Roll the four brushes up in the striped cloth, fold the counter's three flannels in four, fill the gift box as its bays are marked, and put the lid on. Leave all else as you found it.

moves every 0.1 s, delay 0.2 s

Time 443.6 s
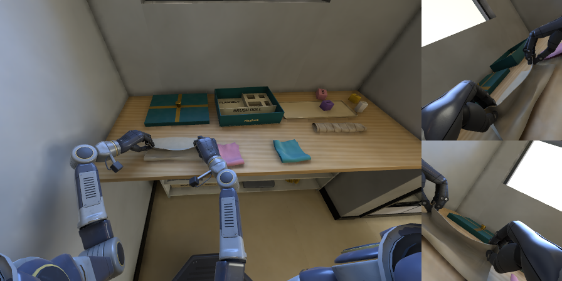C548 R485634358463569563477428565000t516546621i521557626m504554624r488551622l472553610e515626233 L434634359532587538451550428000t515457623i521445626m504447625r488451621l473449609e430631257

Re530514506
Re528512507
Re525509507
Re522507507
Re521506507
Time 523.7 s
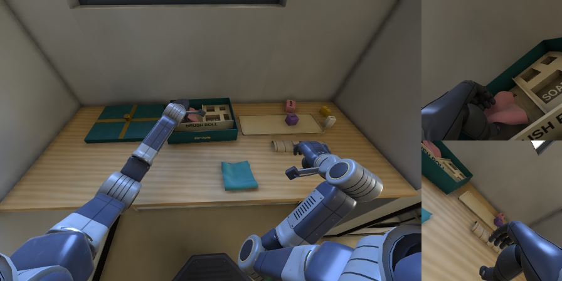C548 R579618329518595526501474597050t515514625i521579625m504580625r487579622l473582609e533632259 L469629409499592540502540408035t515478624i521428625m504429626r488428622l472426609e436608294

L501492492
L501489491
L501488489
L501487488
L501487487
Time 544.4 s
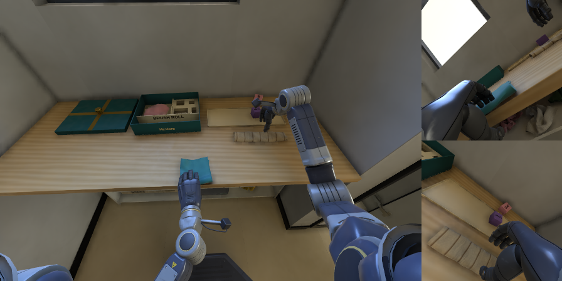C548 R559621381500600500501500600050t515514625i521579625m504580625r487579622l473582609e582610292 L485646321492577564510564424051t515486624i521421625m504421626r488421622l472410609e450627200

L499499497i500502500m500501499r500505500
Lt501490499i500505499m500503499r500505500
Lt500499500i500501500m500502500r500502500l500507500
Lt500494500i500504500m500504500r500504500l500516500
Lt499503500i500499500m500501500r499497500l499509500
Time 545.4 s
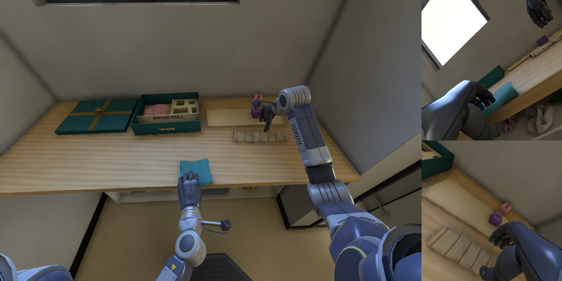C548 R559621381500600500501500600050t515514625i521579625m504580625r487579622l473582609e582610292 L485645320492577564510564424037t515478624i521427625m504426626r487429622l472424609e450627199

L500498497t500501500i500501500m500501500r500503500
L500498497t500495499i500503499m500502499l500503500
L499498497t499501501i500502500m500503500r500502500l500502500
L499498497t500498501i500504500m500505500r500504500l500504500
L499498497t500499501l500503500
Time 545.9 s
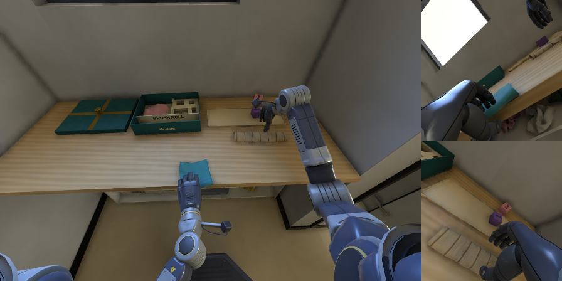C548 R559621381500600500501500600050t515514625i521579625m504580625r487579622l473582609e582610292 L485645318492577564510564424029t515473623i521430625m504429625r487432622l472430609e450626198

L499498498t500497500i500503500m500504500r500504500l500504500
L499498498t500496500i500504500m500505500r500503500
L500498497t500496500m500505500r500504500l500504500e503497497
L500498496t500496500i500503500m500505500e503497496
L499497497t500496500i500504500m500505500r500504500l500504500
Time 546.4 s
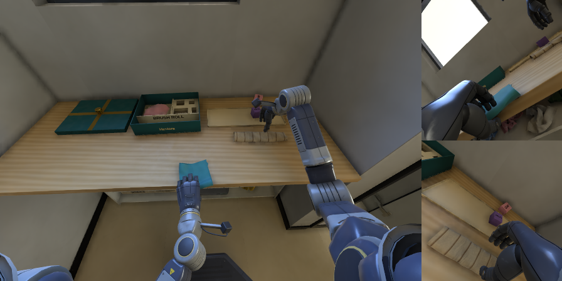C548 R559621381500600500501500600050t515514625i521579625m504580625r487579622l473582609e582610292 L485644317492577564510564424019t515470624i521435625m504436625r487438622l472436609e450625197

L499497497t500496500m500505500
L500498497t500496500i500504500m500505500r500504500l500504500
L500498498t500496500i500504500m500504500
L499497498i500504500
Li499500500r500503500l501503500
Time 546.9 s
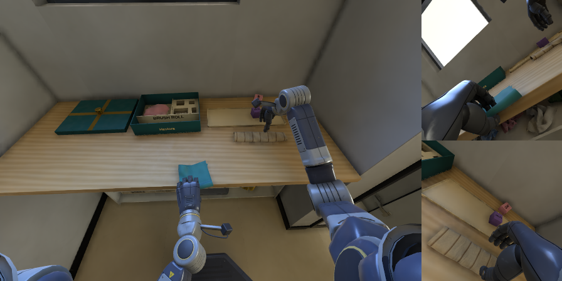C548 R559621381500600500501500600050t515514625i521579625m504580625r487579622l473582609e582610292 L485643316492577564510564424009t515465624i521440625m504442626r487442622l472441609e450624196

Lt500491497i500504499m500504499r500505500l500504500
Lt501484494i500507497m500506497l500504500
Lt502480492i500510496m500507497
hold
hold
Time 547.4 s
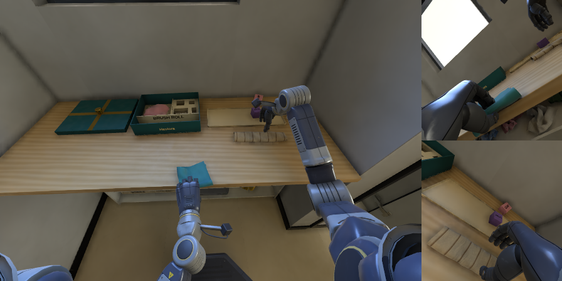C548 R559621381500600500501500600050t515514625i521579625m504580625r487579622l473582609e582610292 L484642316492577564510564424000t515459623i521443625m504445625r487447622l472446609e450624196

hold
Ll500501500
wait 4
L500500499
hold
hold
R499501499t500496500i500504500m500504500r500505500l500504500 L499496500
R500503499t500488500i500512500m500512500r500513500l500511499 L499491500
R500505500t500484500i500516500m500516500r500516500l500514497 L499486501
R500505500r500513499l500510497 L499484502500501500500
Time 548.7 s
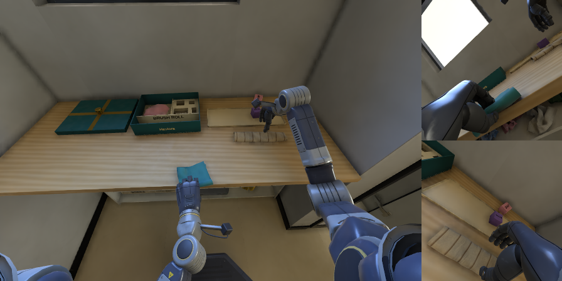C548 R559622381500600500501500600058t515510625i521584626m504584625r487584622l472587609e582610292 L484640316492577564510564424000t515459623i521443625m504445625r487447622l472447609e450624196

R500506500r500506499l500505498 L498481505
R500508500500499499500 L495480507
R500508501 L493481508500501500500
R500507501 L491483510501502500500
R500507500 L491483511501503500500
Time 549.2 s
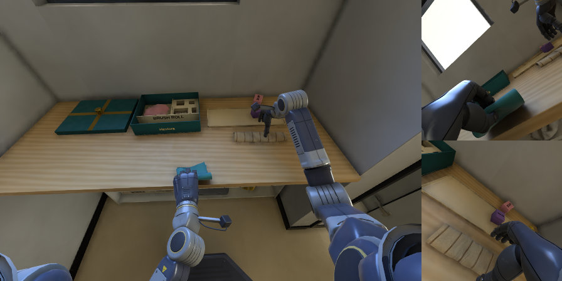C548 R559626381500600500501500600083t515498625i521596625m504596625r487597621l472597606e581612291 L483630320493577564509564424000t515459623i521443625m504445625r487447622l472447609e452626199

R500508500 L490484511501502500500
R500508500500499500500 L490484512501502500500
R500507501 L490484512501502500500
R501507501 L490484512501502500500
R500508500 L490484511501502500500
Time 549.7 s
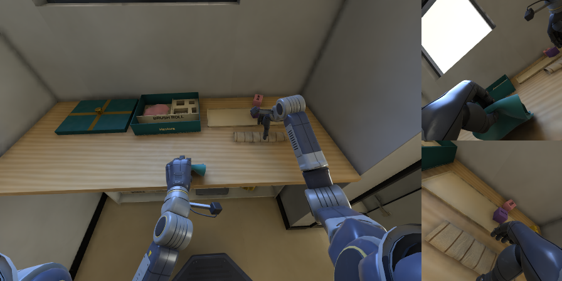C548 R560630382500600500500500600083t515498625i521596625m504596625r487597621l472597606e581613289 L478622327496576565505565424000t515459623i521443625m504445625r487447622l472447609e451630207

R500508499501500500500 L490484511500502500500
R500508499 L490484511501502500500
R500508499 L490484511501502500500
R499508499 L490484511501502500500
R499508499 L490483511501502500500
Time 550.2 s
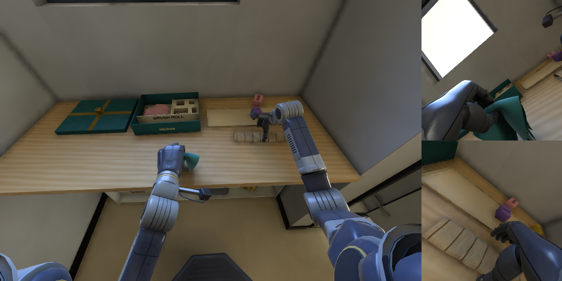C548 R560635383500600500500500600083t515498625i521596625m504596625r487597621l472597606e580615288 L473614333498575566502566425000t515459623i521443625m504445625r487447622l472447609e449634216

R499508499 L490484511500502500500
R499507499 L491486511
R500506499 L492487509501501500500
R500505499 L494490507501501500500
R500503499 L495492504501501500500
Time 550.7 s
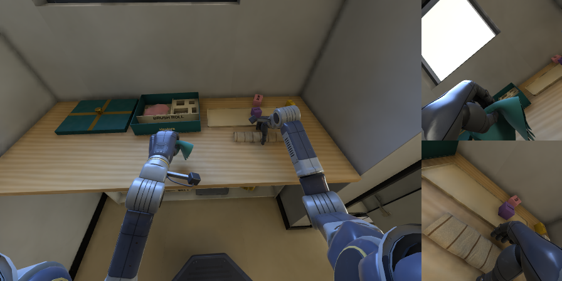C548 R560640382500600500499500600083t515498625i521596625m504596625r487597621l472597606e579617286 L468605340500575567499567425000t515459623i521443625m504445625r487447622l472447609e446636232

L497495502
hold
hold
hold
hold
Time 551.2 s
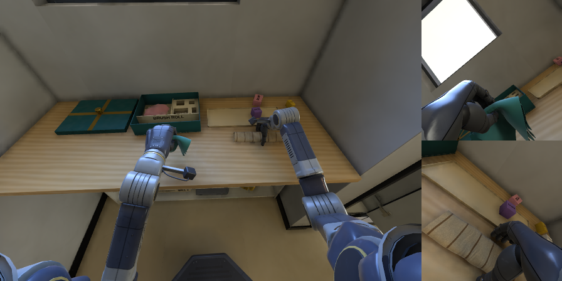C548 R560641383500600500500500600083t515498625i521596625m504596625r487597621l472597606e579617285 L467603342501574567498567426000t515459623i521443625m504445625r487447622l472447609e445637235

hold
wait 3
Rt500501500i500499500r500498500l500498501
Rt500506501i500497501m500498500
Rt500501500i500499500m501500500
Rt500504500i500498500m500498500
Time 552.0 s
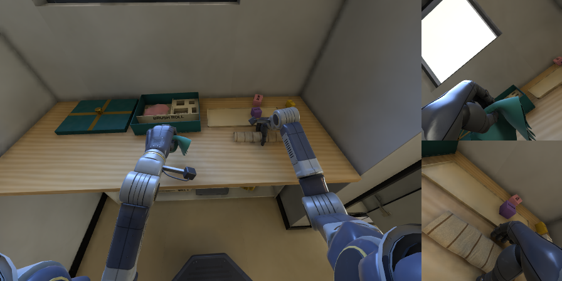C548 R560641383500600500500500600081t515499625i521595626m504596625r487595621l472596607e579617285 L467603342501574567498567426000t515459623i521443625m504445625r487447622l472447609e445637235

Rt500507500i500496500m500498500
Rt500499500i500501500m500499500
Rt500503500i500498500m500497500r500497500l500498501
Rt500498500i500501500m501500500
Rt500505500i500498500m500499500
Rt500508500i500496500m500498500
Rt500501500i500497500m500496500r500497500l500497501
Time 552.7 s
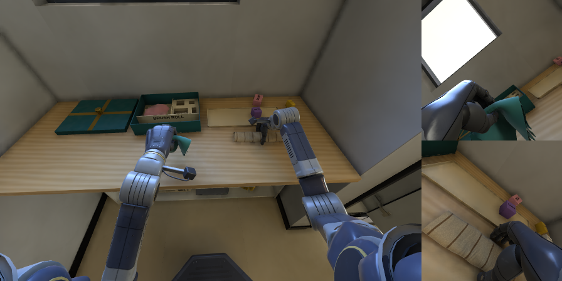C548 R560641383500600500500500600074t515504625i521592626m504593625r487592621l472594608e579617285 L467603342501574567498567426000t515459623i521443625m504445625r487447622l472447609e445637235

Rt500499500i500500499m500498500
Rt500496500i500500499m500498500
Rt500502500i500499500m499500500r500496500l500496501
Rt500499499i500497500m500498500r500497500l500498501
Rm500499500r500495500l500495500
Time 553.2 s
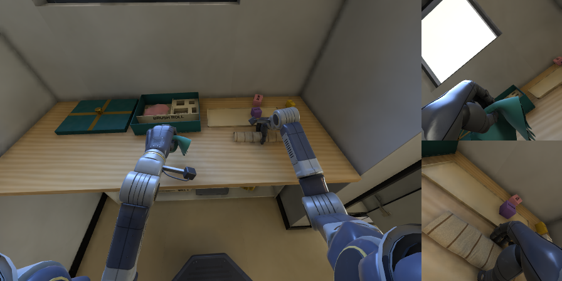C548 R560641383500600500500500600068t515506625i521589625m504590625r487589621l472590609e579617285 L467603342501574567498567426000t515459623i521443625m504445625r487447622l472447609e445637235

Rt500503500i500495500m500497500r500500501l501500500
Rt500501500i500499500m500499500r500501500l500501500
Rt500506500i500497500m500498500r500499500l500501500
Rt500499500i500499500r500496500l500496500
Rt500504500i500496500m500498500r500494500l500494500
